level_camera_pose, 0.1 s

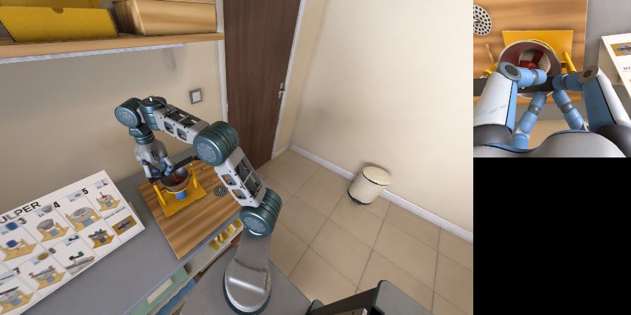R -314 475 453, 0 100 0, -99 0 12, 19, tips 0 -25 156, 14 0 152, 0 13 152, -25 0 155. Base. Camera 701, 0 66 75, 100 0 0
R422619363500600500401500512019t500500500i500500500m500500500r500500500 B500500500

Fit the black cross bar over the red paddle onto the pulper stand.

R421620363500600500401500512004t500506497m500500499r510500496
